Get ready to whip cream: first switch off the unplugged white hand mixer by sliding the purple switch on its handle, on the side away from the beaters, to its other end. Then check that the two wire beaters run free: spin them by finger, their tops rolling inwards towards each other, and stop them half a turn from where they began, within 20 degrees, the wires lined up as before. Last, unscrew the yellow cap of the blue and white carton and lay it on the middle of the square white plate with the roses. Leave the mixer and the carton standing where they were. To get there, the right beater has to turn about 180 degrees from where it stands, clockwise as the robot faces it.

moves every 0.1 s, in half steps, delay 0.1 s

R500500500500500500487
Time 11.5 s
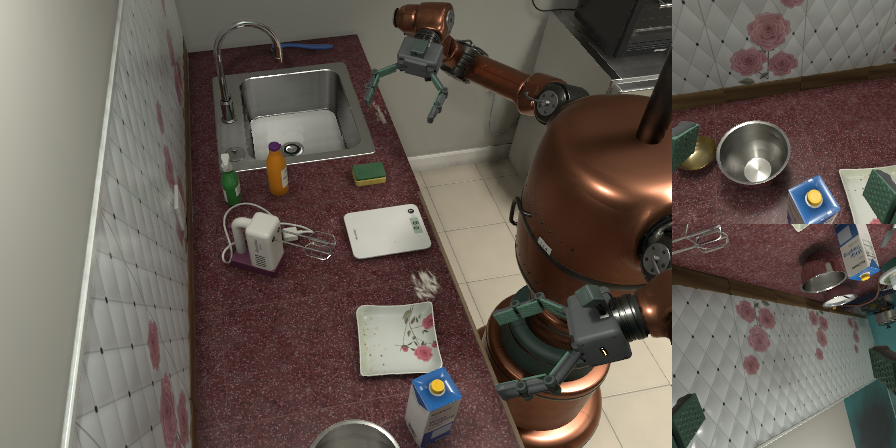C548 R535694509462537415592503460138e593731616 L562694358418558504520521596138e658724322

R484508499500504496500
R459520496499512488464
R423538493498526476500
R393552490497538464460
R372562488494550456462e460450484
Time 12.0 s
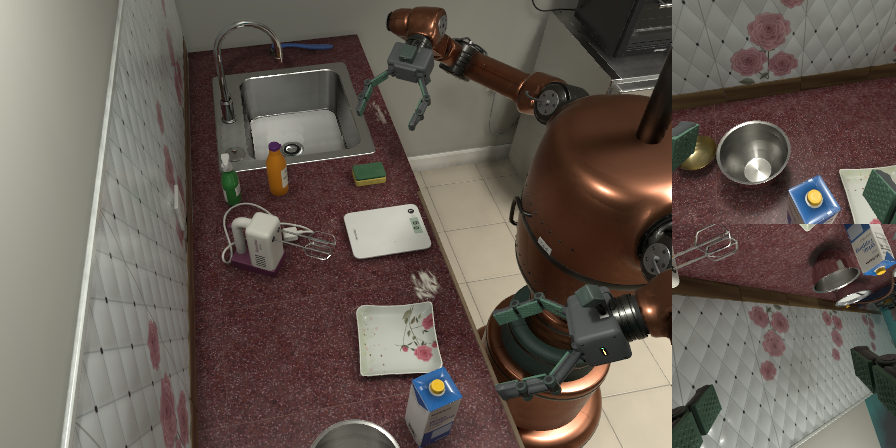C548 R520701507455543422583488446103e591727615 L562694358418558504520521596138e658724322

R364568489491556451460e445454471
R362570489487562449460e436464460
R365570491485566447460e429476450
R364568489479568448460
R366568488475566448460
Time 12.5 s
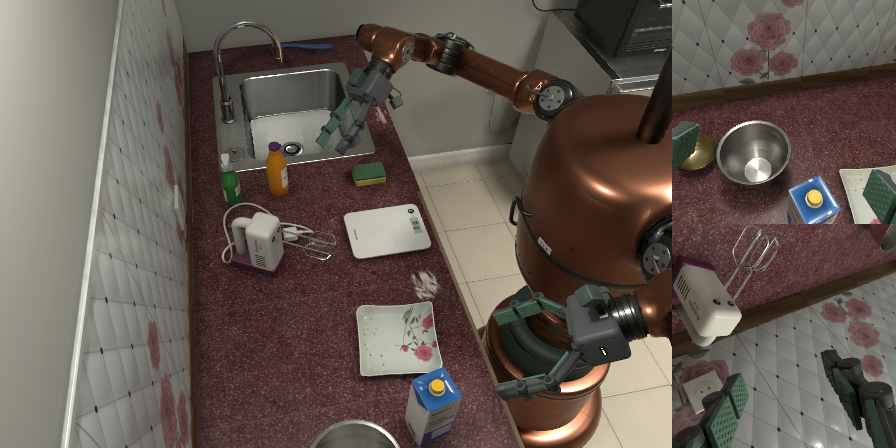C548 R490716504442556441538454420057e576720606 L562694358418558504520521596138e658724322

R366572488471564448460
R366572488469562451460
R366574486469558453460
R368572486468554455466
R370576486468548457500
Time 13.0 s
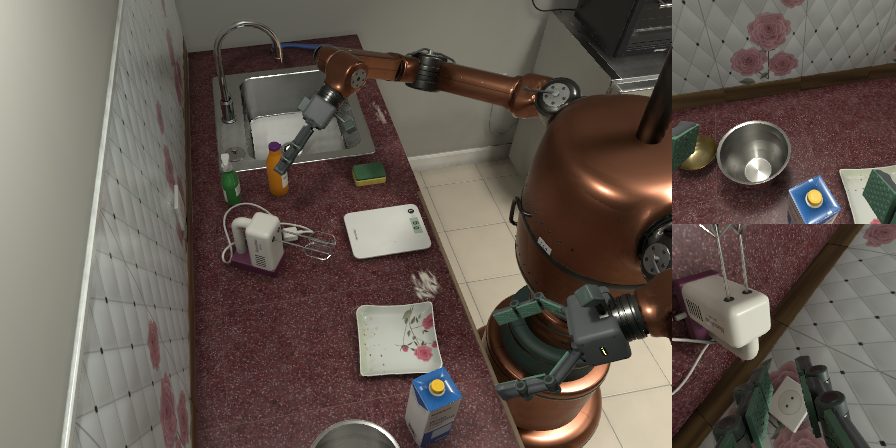C548 R459732502443566452481432430012e560723587 L562694358418558504520521596138e658724322

R370576486468544459500
R374578488473538464500
R382576487477530472500
R398576487484522481500
R421568489491514491500
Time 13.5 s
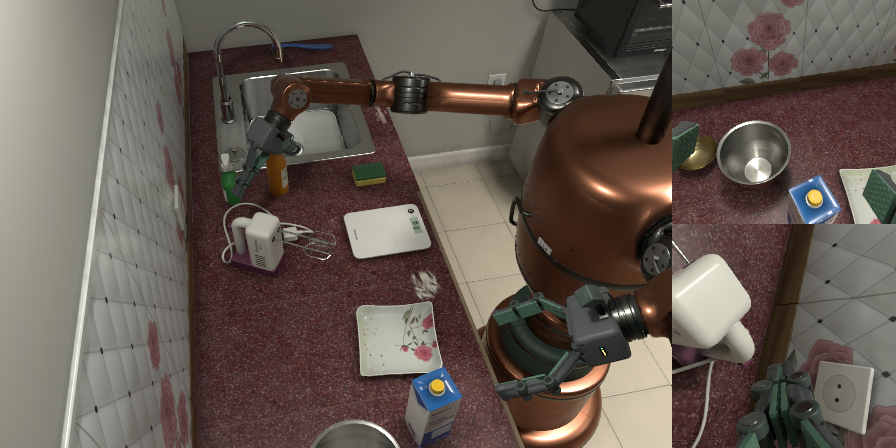C548 R433750499449571451449429451000e548723561 L562694358418558504520521596138e658724322

R447556493
R472532497
hold
R498500502
hold
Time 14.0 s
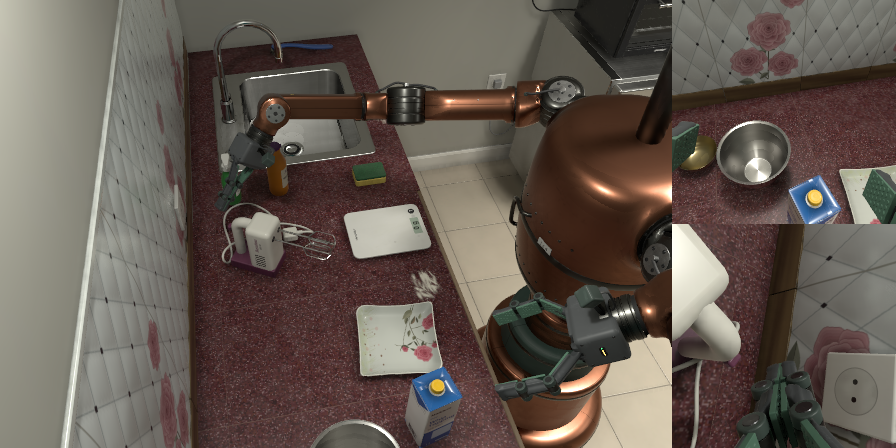C548 R428755498448571452448429452000e546722552 L562694358418558504520521596138e658724322

R500500502500500500500
R500500500
hold
R504508498
R506528497
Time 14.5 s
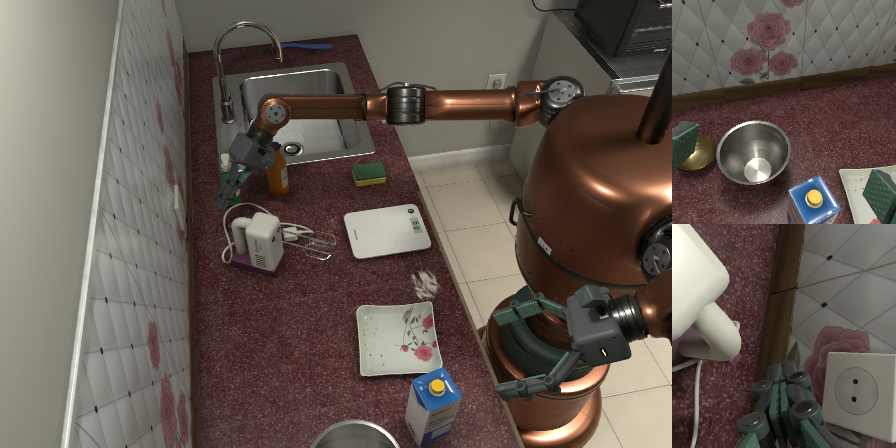C548 R428756498448571452448429452000e546722552 L562694358418558504520521596138e658724322

R508546497
R508556495
R506554495
R504546498
R502536500
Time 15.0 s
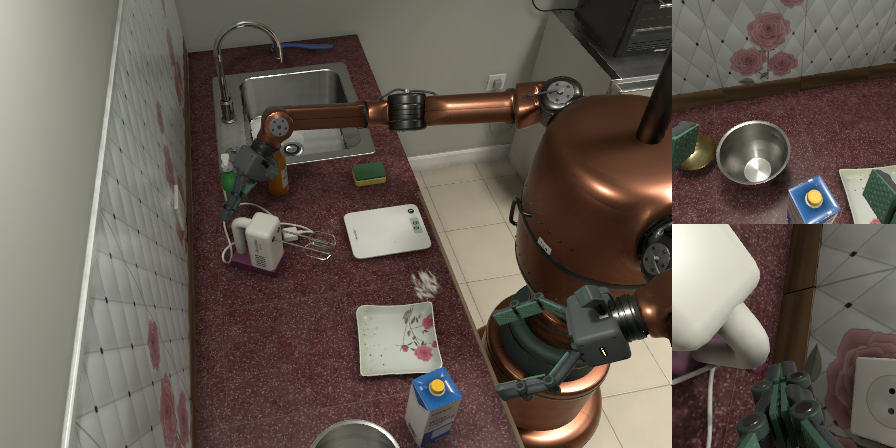C548 R430767497448571452448429452000e547729553 L562694358418558504520521596138e658724322

R500530502
R500528502
R500528502
R500520502
R500510500
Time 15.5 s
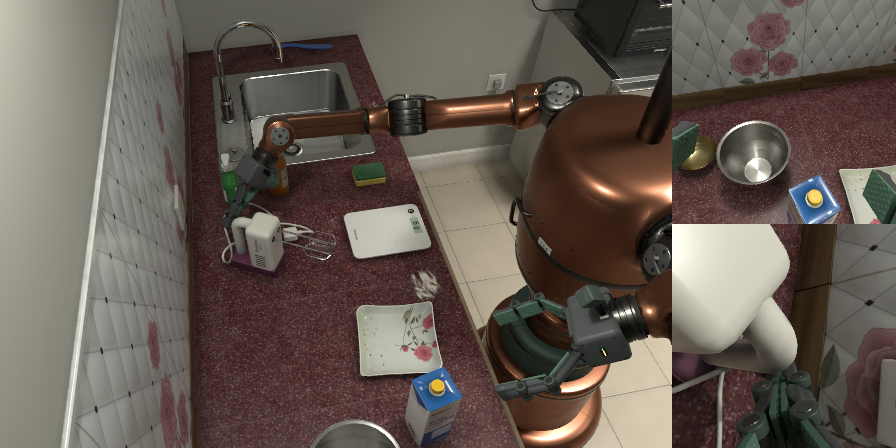C548 R430772497448570452448429453000e548732552 L562694358418558504520521596138e658724322

hold
hold
R498490502
R496472504
R495446507
R496426504502500504510
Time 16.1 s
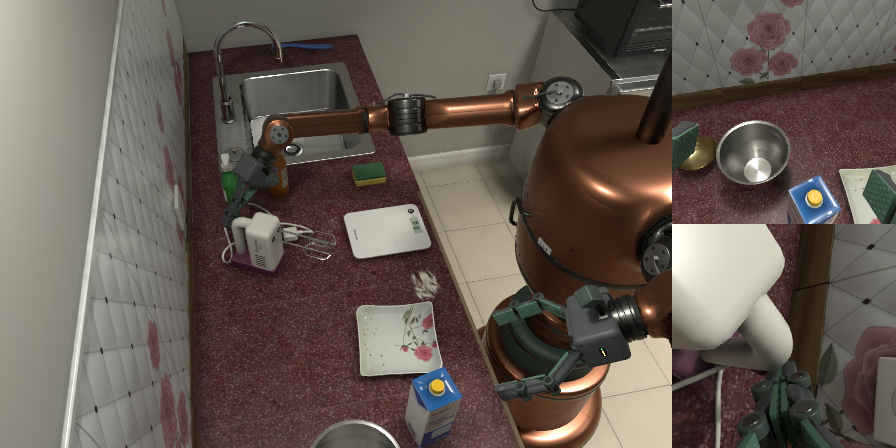C548 R429767498448571452448429452000e547729552 L562694358418558504520521596138e658724322

R510412501509502515500
R526406498519502526518e517496571
R552418495527504534500
R576436493533502535500 L502498502
R597460489539500533527
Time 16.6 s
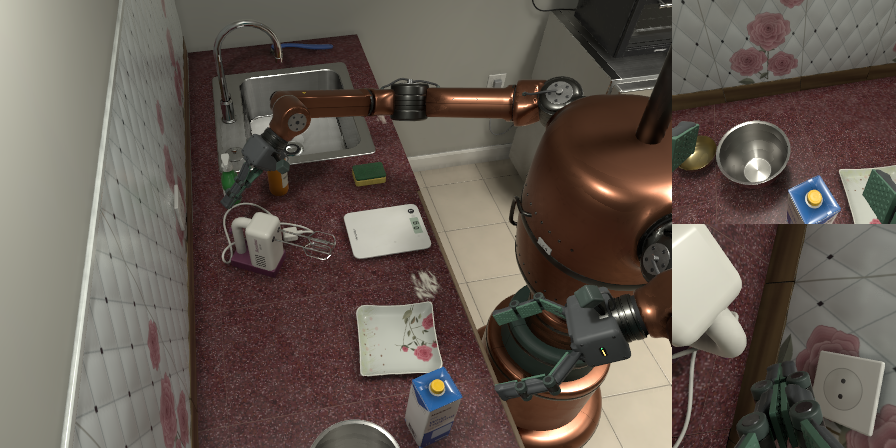C548 R438749497432565466462429440005e551727568 L562694358418558504520521596138e658724322

R615478485549498528500
R625488484558498521528
R633494486567500512500
R633498488572500501515
R636506489573502489500
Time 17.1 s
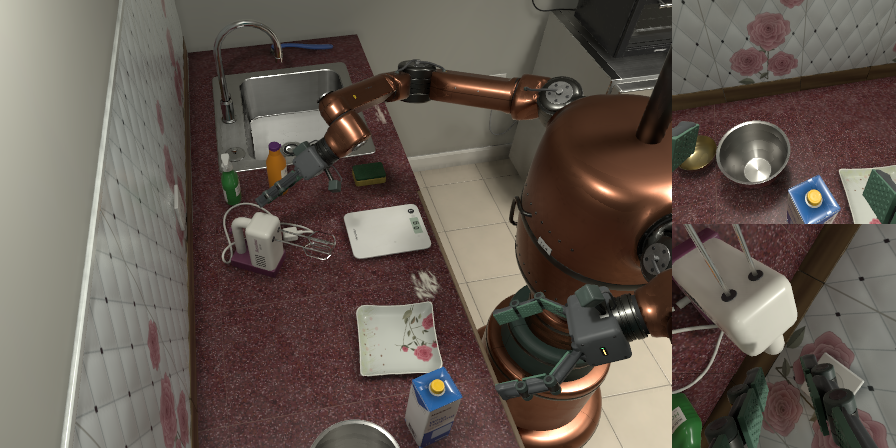C548 R464747494423564492471455415041e553719576 L562694358418558504520521596138e658724322

R636510489571502481500
R635514487562504476500e467442427
R629518488548502477500e476430436
R606524490529502483500e486434455
R576526495513502491500e494454476
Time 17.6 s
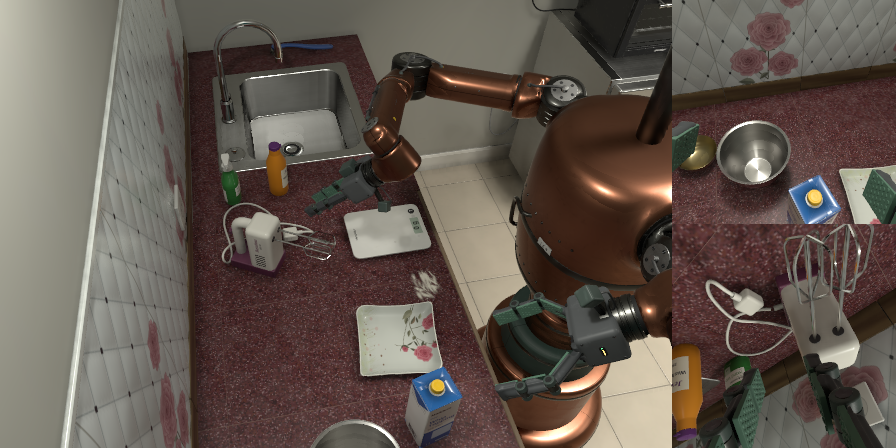C548 R494751491432570522468498405041e548706564 L562694358418558504520521596138e658724322

R542520498e497476486
R516510501502502496500e497494492
Re498500496
hold
hold
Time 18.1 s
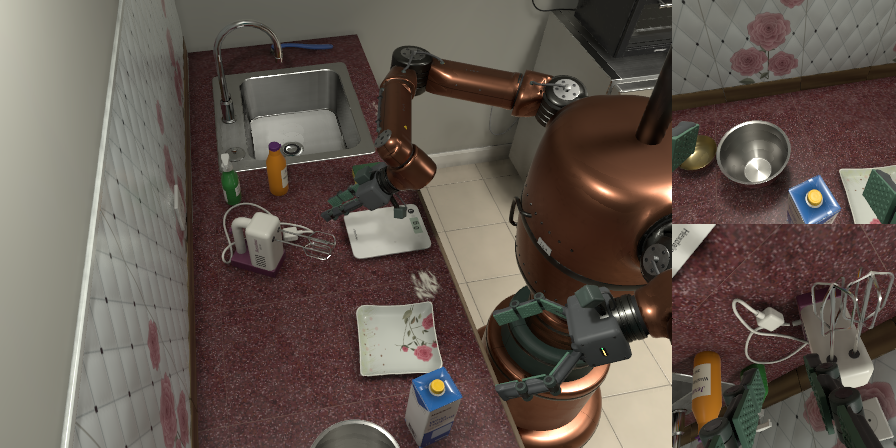C548 R498753491433571523467500406041e547703563 L562694358418558504520521596138e657724322

R500526502
R500552504
R500564502
R498550498
R497524490
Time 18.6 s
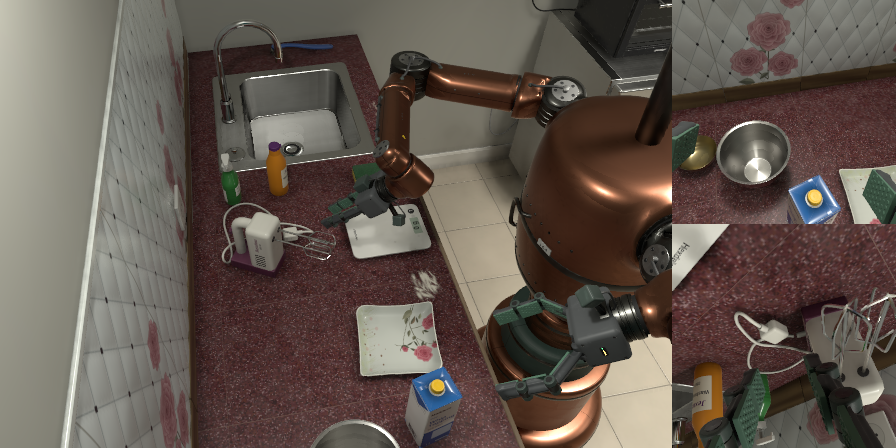C548 R497763491433571524467500406041e547708563 L562694358418558504520521596138e658724322

R496504482
R492488479
R492484477
R492484475
R491488473
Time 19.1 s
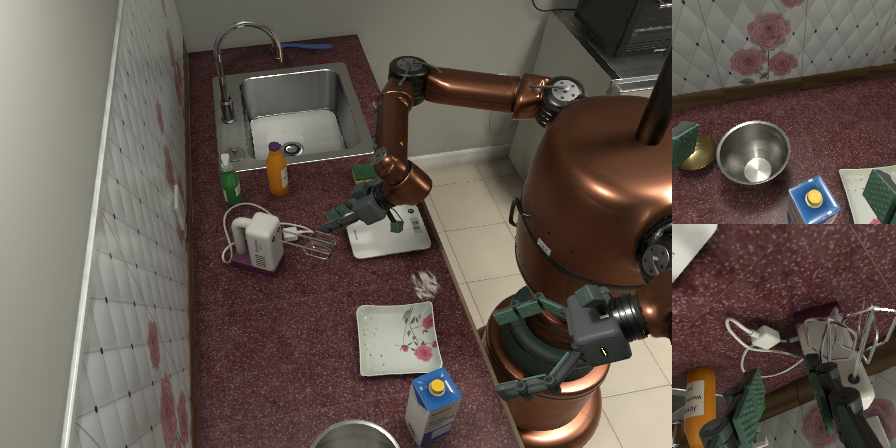C548 R496761487433571523467500406041e546708558 L562694358418558504520521596138e657724322

R491496473
R492502477
R494506482
R497504488
R500486496
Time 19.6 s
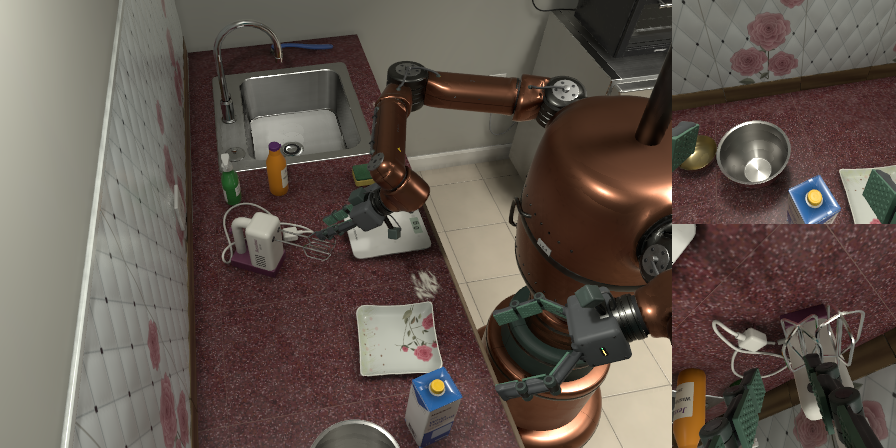C548 R494761482434571524466500406041e545709553 L562694358418558504520521596138e657724322

R503468506
R508462525500500500500
R514474545
R517504553
R517530549
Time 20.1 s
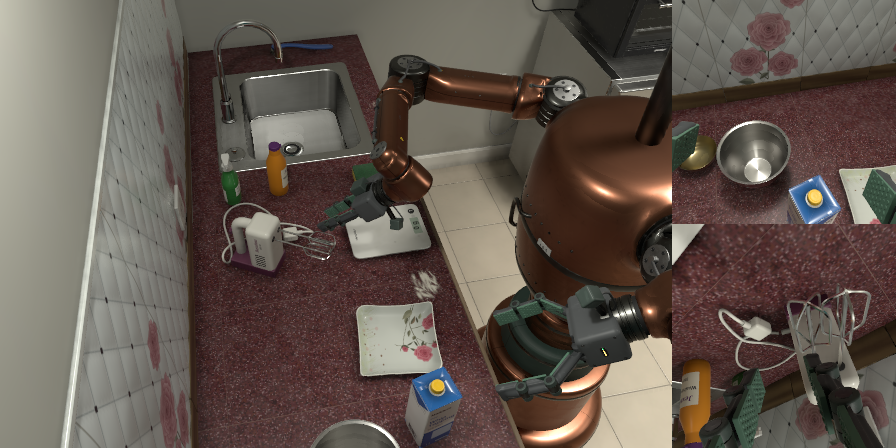C548 R496756488433571523467500406041e546706559 L562694358418558504520521596138e657724322

R511544531
R505542510
R497524492
R494504480e496496480
R492488479
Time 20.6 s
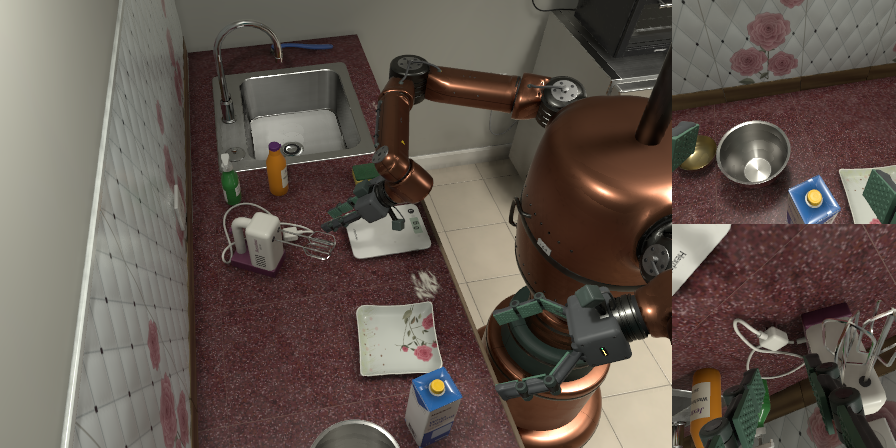C548 R497763490434571524466500406041e547709561 L562694358418558504520521596138e658724322

R494482476
R494486474
R489490473
R489496473
R492502477
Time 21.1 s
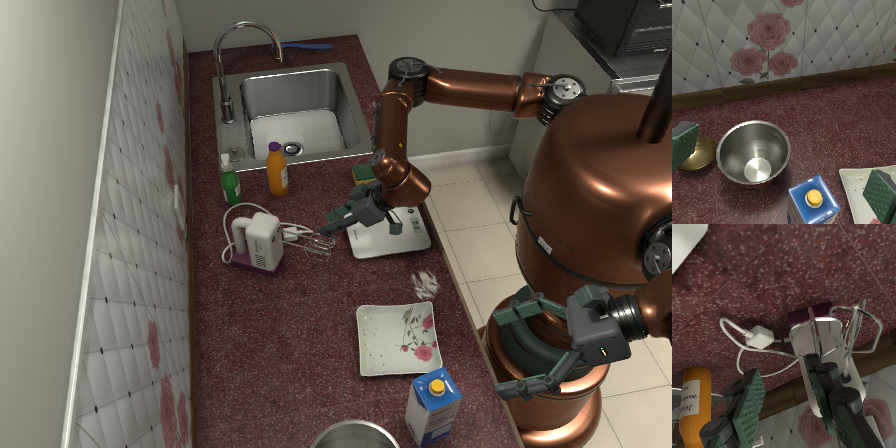C548 R495761484434571524466500406041e545707555 L562694358418558504520521596138e658724322

R494506482
R497506488
R497504494
hold
hold
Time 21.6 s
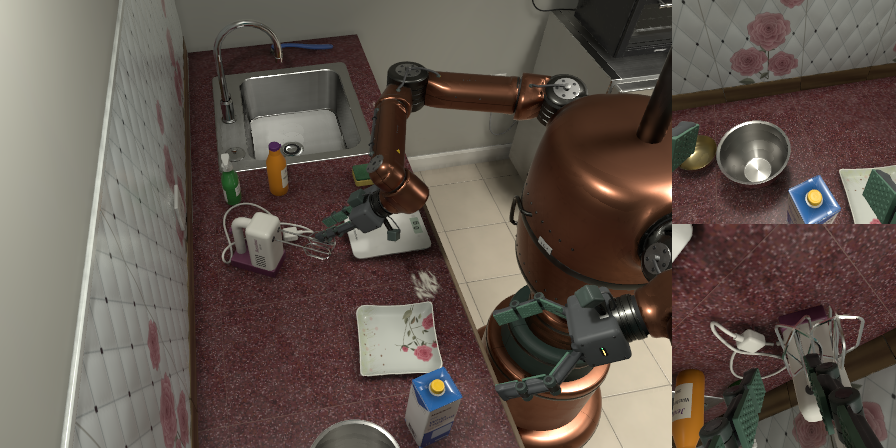C548 R494762482434571524466500406041e545708553 L562694358418558504520521596138e658724322

hold
R502486502
R503472506
R503454508e501462508
R505448508498500500508e503448510 L502500504498502500492
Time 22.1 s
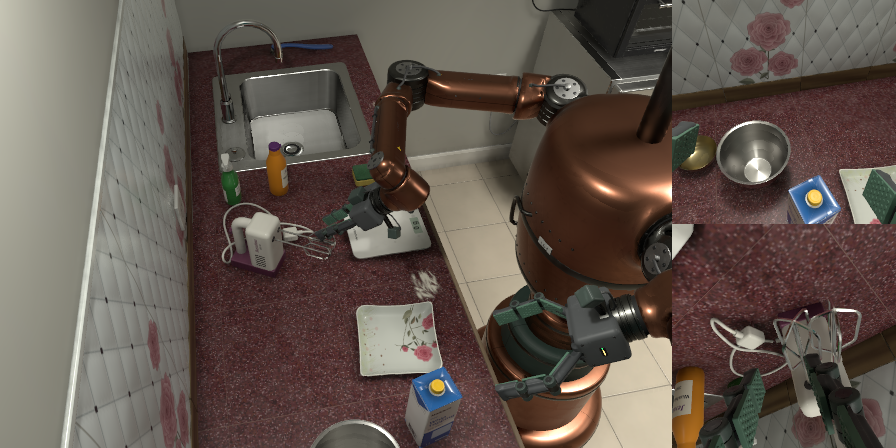C548 R494756482433571523467500406041e545706554 L562694358418558504520521596138e658724322

R515446491492500501500e502452504 L501510516490508497500
R529450465480502500521e502468500 L501520528475520492476
R546456429462502498500 L500538538457536486500
R555464400445502495520 L495548537442552481474
R561474384435502488500 L493554533434562480500
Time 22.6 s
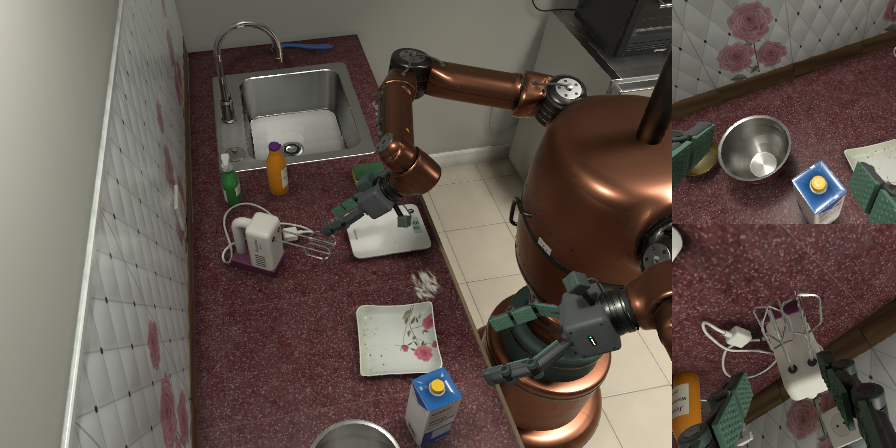C548 R501747472434575509466481408067e545700553 L562700364424565505539540583110e658720321

R559484380428502481520 L492552527434568480479
R556490386427502473500 L494550521436570480500
R550494395429502466514 L494548519438572480482
R547496403432502458500 L494548517440574481500e476472502
R546498407435500454516 L494548517442578481484
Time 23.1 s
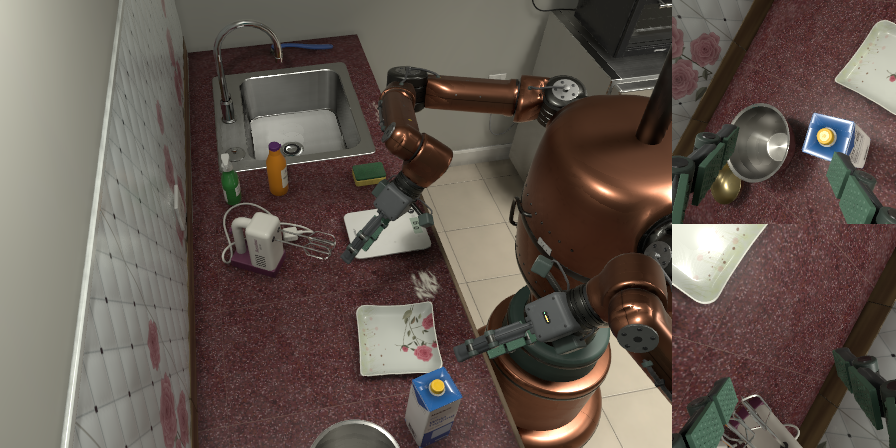C548 R515744445454581464453443433098e545713552 L560713369440580506580558515078e655711321

R544500410441500449500 L493546515446580481500
R542504412447498445516 L491546513448580479481
R540504412452498440500 L491544511452582478500
R540506414456498436508 L491546511454584478490
R542508412462500433500 L491548513458586478500e453484508
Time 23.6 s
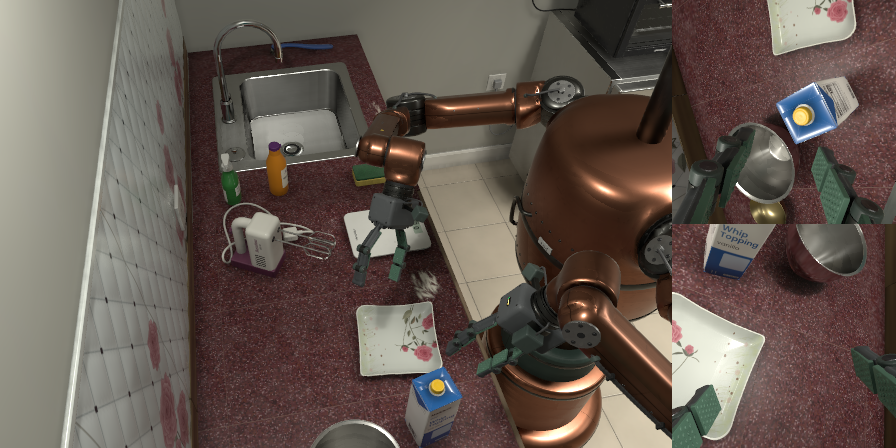C548 R524745425490574434427449454118e547731547 L558723372459591505574537444050e645708322

R546510409467500431500 L489548511460586476500e449478511
R549512401475502428500 L489548509463586473500e449470513
R551518397483500427500 L487550509469588473500e447474515
R554528389490502431500 L485556509473588470500e441482518
R554536387494502440500 L480558506477586470500e438490520
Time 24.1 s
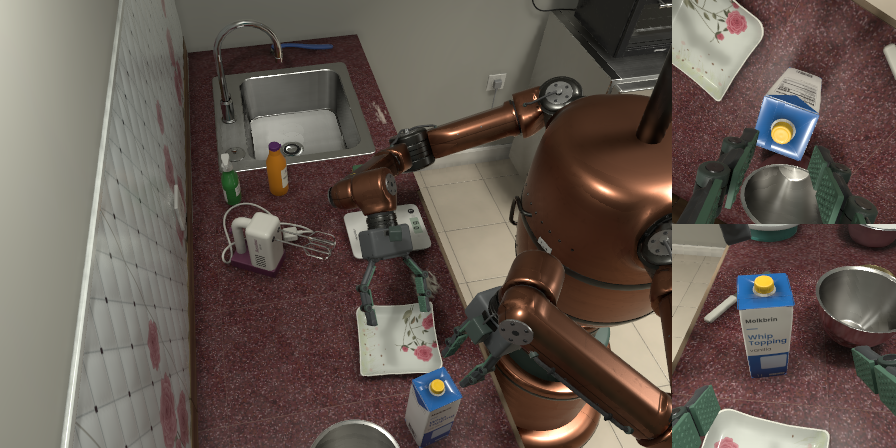C548 R534748405524560424410485460118e551744527 L555734374480598501530508405050e633702325

R547540403496502462500 L478552504483572473500e444490519
R534538429 L478542500488552481500e457492516
R519526462 L486524499495528490500e477490510
L494508501498512496500e494494503
L500500502e500498500
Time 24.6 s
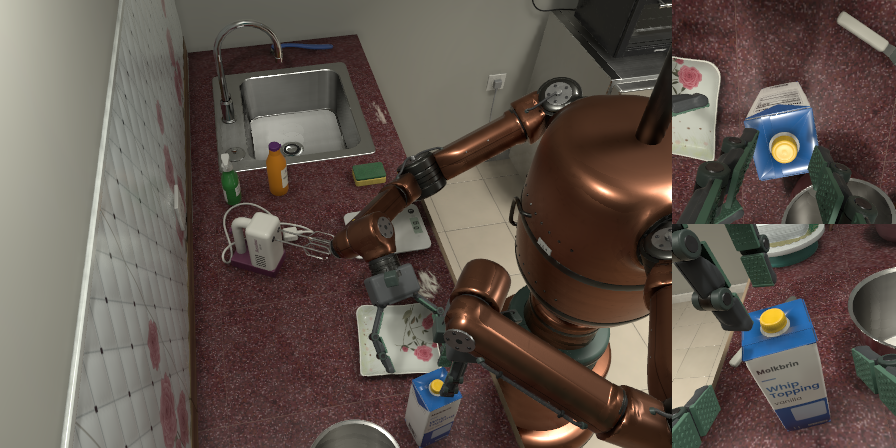C548 R541755390533554423408500461118e555749514 L551742374494600498493498400050e624701329

hold
hold
hold
hold
R502498502 L502498502
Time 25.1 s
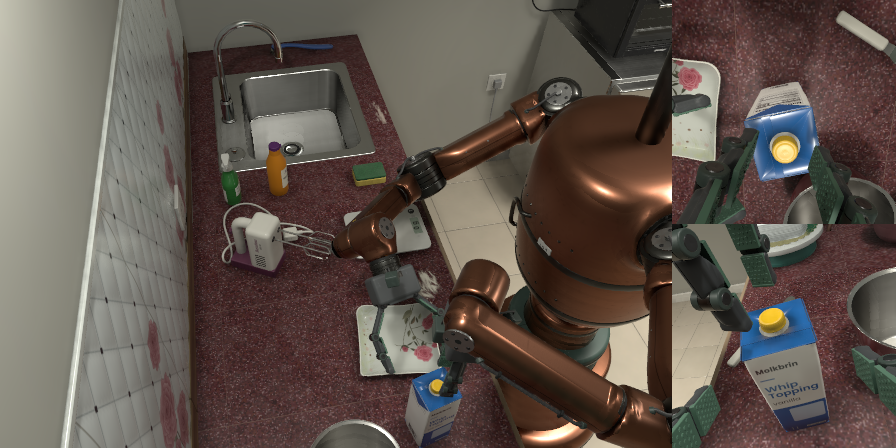C548 R541755390533554423408500461118e555749514 L551742374494600498493498400050e624701329

R500498502 L502498502
hold
hold
L500498500
hold
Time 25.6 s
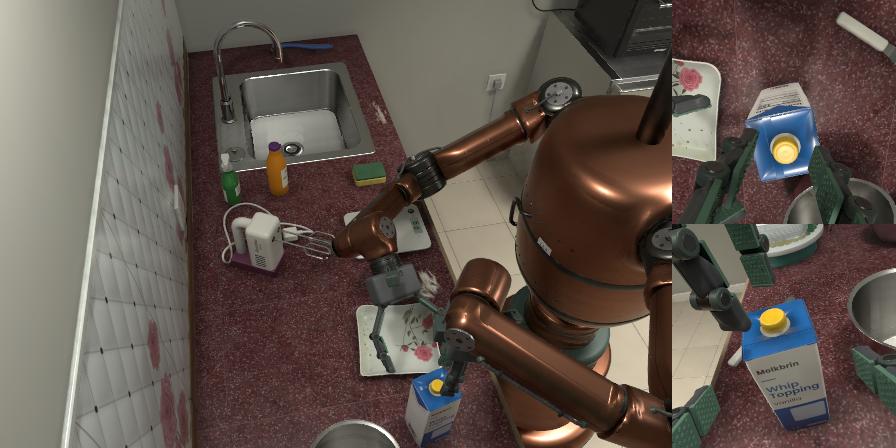C548 R541755390533554423408500461118e554749514 L551742374494600498493498400050e624701328

hold
R512510477500500500495
R522520454502498500487
R530528435
R528528433500500500483 L500502498500500500496
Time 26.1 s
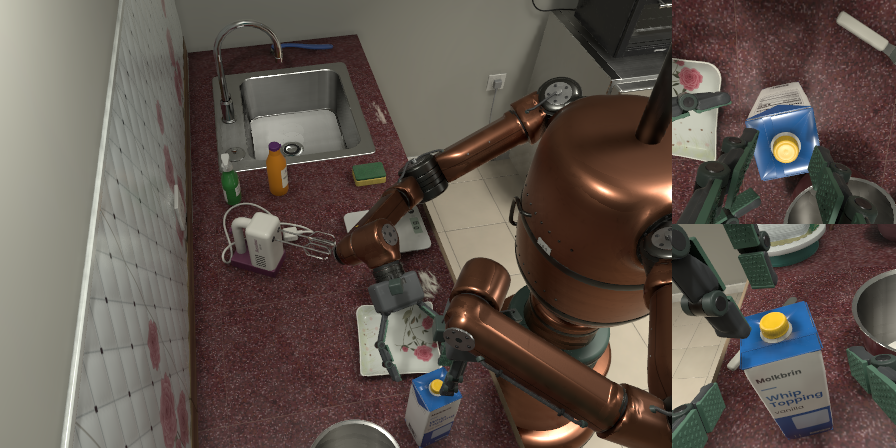C548 R544759382534555424408501460104e556749509 L551742374494600498493497400050e624701329

R525526445 L490516497500500496500
R520520458498502500476 L479530494501500492492
R512510473 L479536494503500490500
R506508483500500500480 L487532495503500492495
L498520498
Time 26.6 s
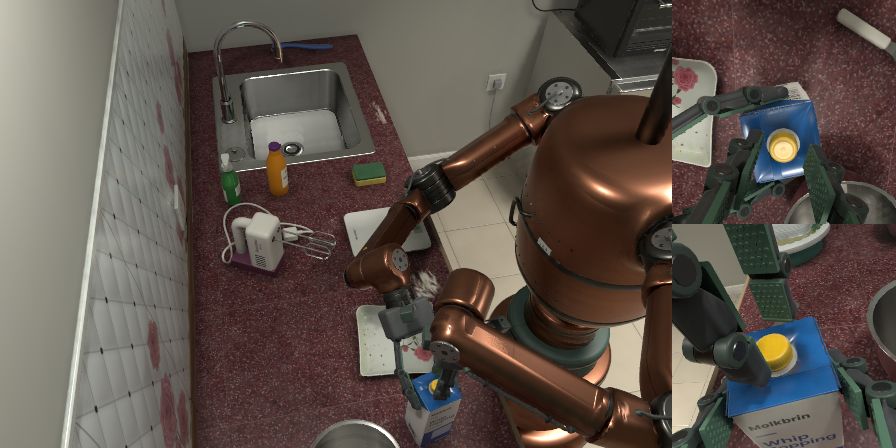C548 R547762374534554423408501460073e559749502 L548748373500600500493500400037e620704330

L500510500500500500477
hold
L500502500500500500500
R502500500500500500490
hold
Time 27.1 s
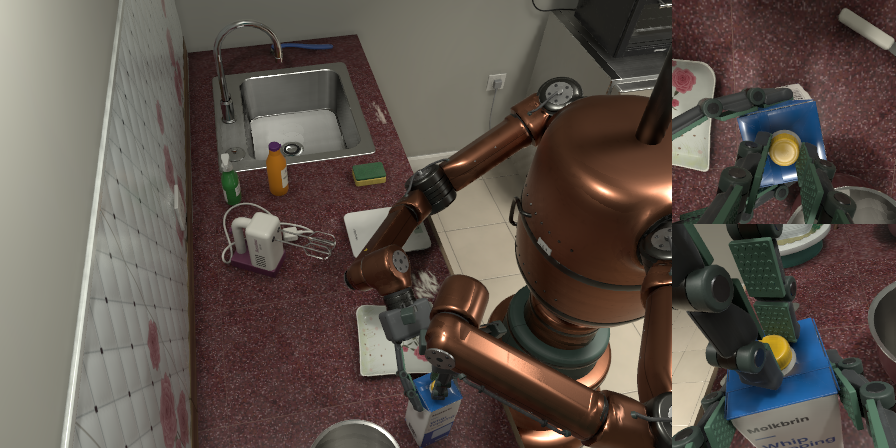C548 R548762374534554423408500460071e559749502 L548749373500600500493500400026e620704330

hold
hold
hold
hold
hold
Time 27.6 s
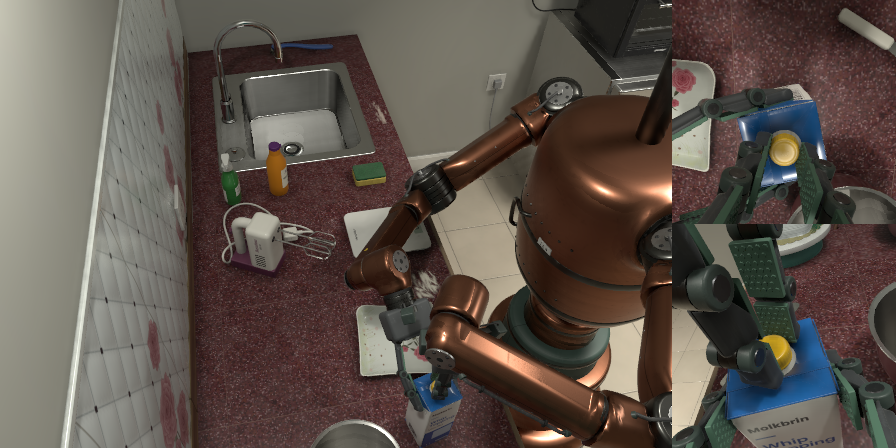C548 R548762374534554423408500460071e559749502 L548749373500600500493500400026e620704330

R502500500500500500504 L502498500500474500500
L502498500500444500500
L500498500500406500500
L500498500500384500500
L500498502500372500500
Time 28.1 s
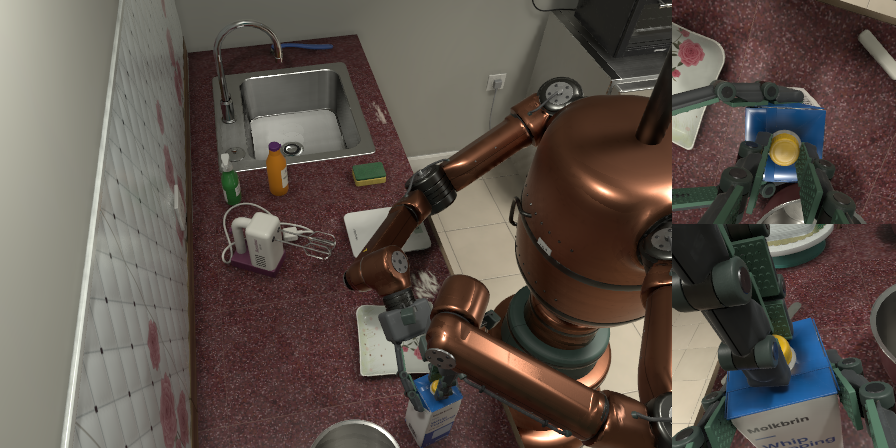C548 R548762374534554423409500460071e559749501 L548749372500600499547499412026e620704330

R502500500 L500498502500370502500
L500498502500370502500
L500498502500370502500
L500498502500370502500
L500496502500370502500
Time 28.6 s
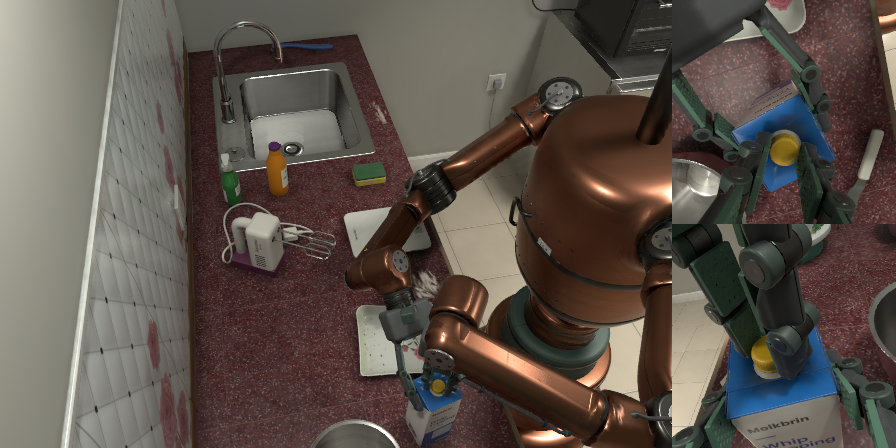C548 R548762374534554423408500460071e559749502 L548749373501600500600499493026e620704330

L500496502500370502500
L500496502498370502500
L498496502498370502500
L498496502498370502500
L498496502498370502500
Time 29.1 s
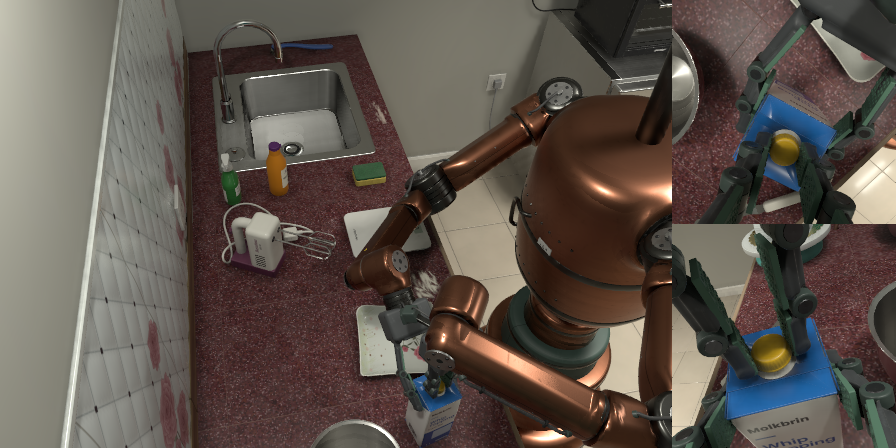C548 R547762374534554423408501460071e559749502 L548749373501600500566499575026e620703330

L498496500498370502500
L498496500498370502500
L498496500498370500500
L498496500498370500500e498486502
L498496500498370500500
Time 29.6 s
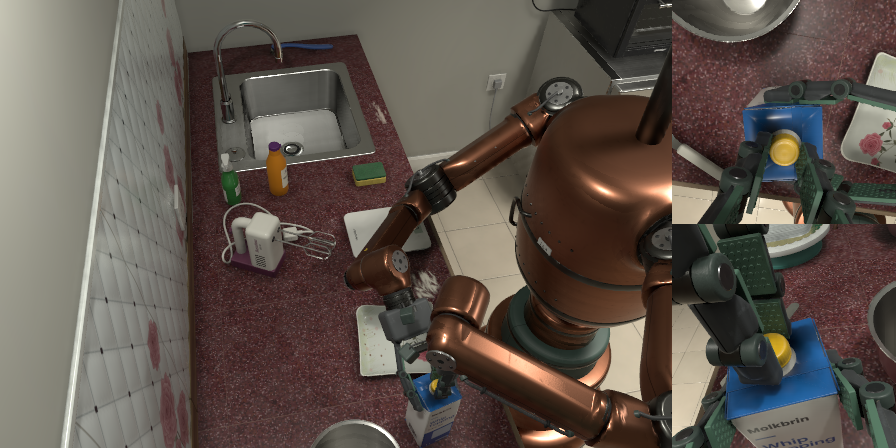C548 R547762374534554423408501460071e559749502 L548749373500600501472499596026e621703330

L498496500498370500500
L498496500498370500500
L498496498498370500500
L498496498498370500500
L500496498498370500500
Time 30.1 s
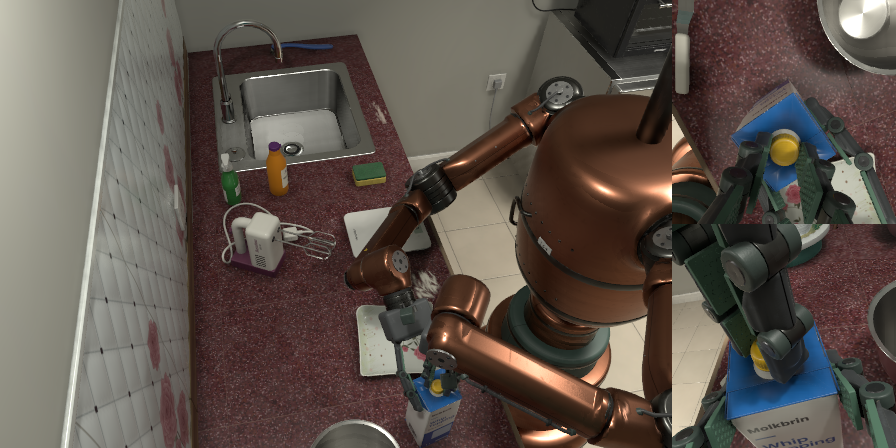C548 R547762374534554423408501461071e559749502 L548748373499600500404499527026e621701330

L500496498498370500500
L500496498500370500500
L498498500500378500500
L500492500500416502500
L502484500498458504500
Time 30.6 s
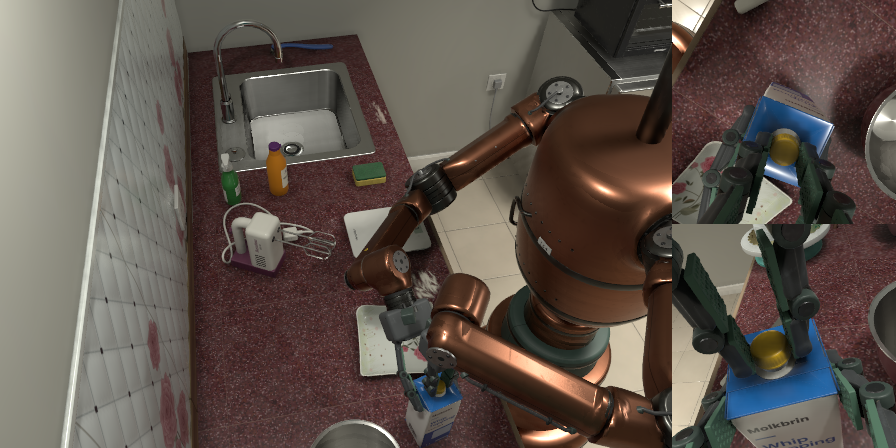C548 R548762374533555423408500460071e559749502 L548748373499600499423499437026e621700330

L506472501497488508500
L508468503497498510500
L509474505
hold
hold
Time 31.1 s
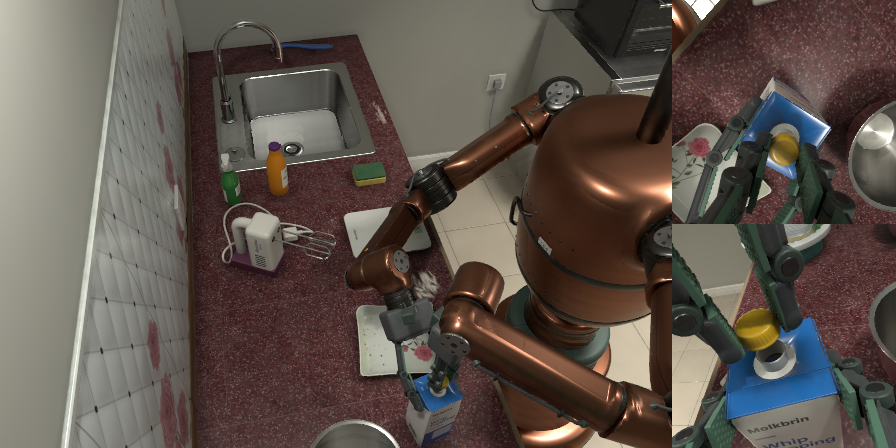C548 R548762374533555423408500460071e559749502 L549743373494600498424494435026e624698329

L500500500
hold
hold
hold
hold
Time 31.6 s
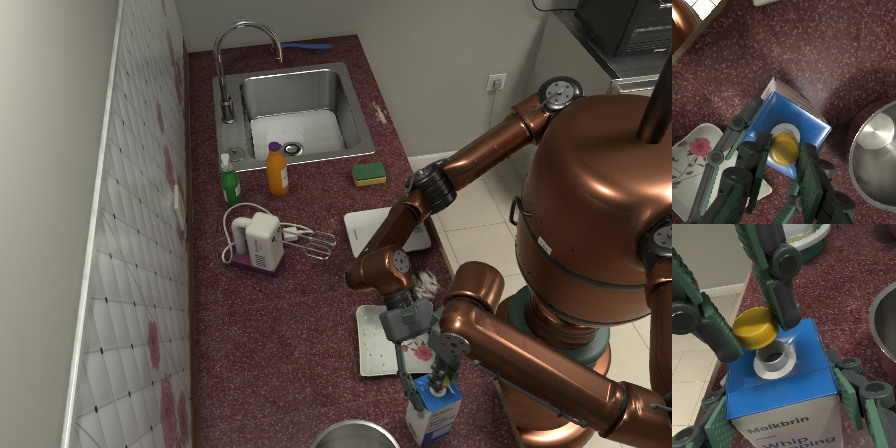C548 R548762374533555423408500460071e559749502 L549743373494600498424494435026e624698329

L500500500
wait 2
R502500500500500500540
R502500500500500500540
R502500500500500500540
R502500500500500500540
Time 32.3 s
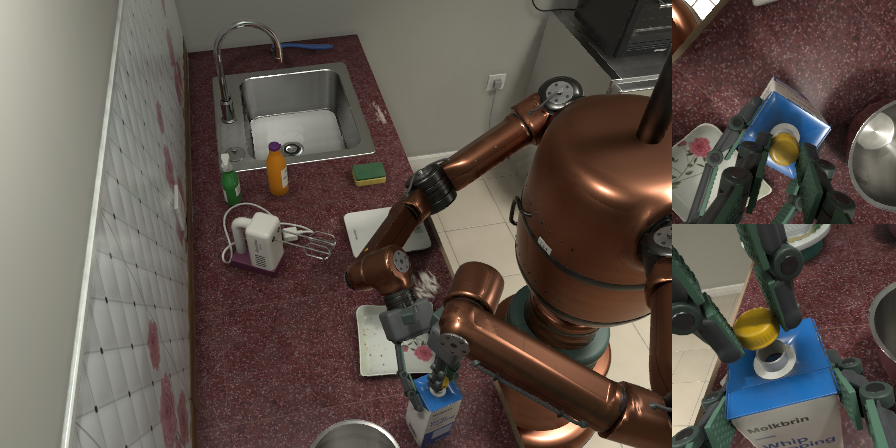C548 R548762374533555423408500460071e559749502 L549743373494600498424494435026e624698329

R502500500500500500540
R502500500500500500540
R500500500500500500540
R500498500500500500540
R500498502500500500534
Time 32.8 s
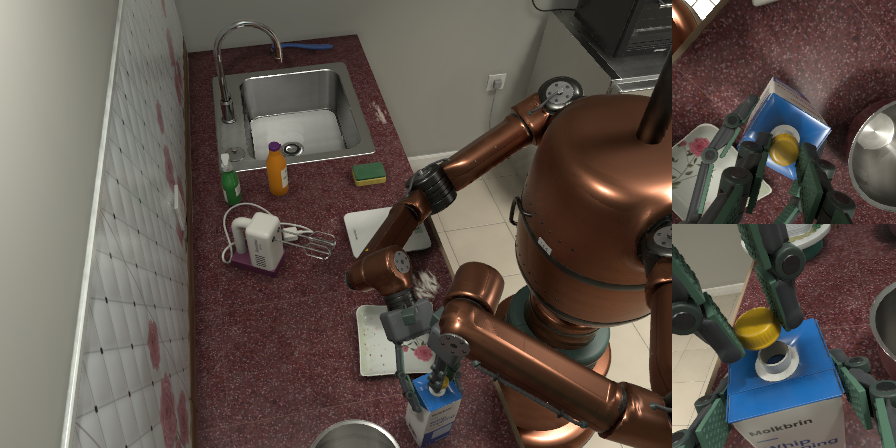C548 R548762374533555423408500460093e559749502 L549743373494600498424494435026e624698329

hold
hold
hold
hold
hold
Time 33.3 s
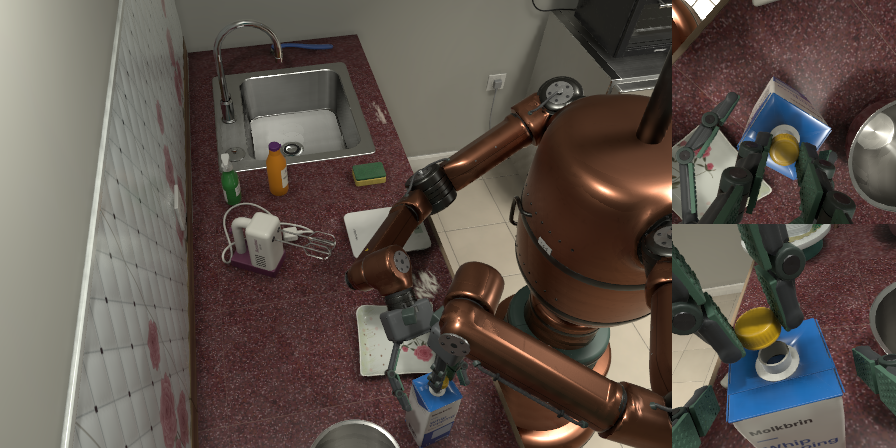C548 R548762374533555423408500460118e559749502 L549743373494600498424494435026e624698329

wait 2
R498498502
R496496504
R492490519 L507496511498510504500
R484482540 L519488530495526509500
R476476561 L519490556491548515500
R472474571 L510504583488570519500
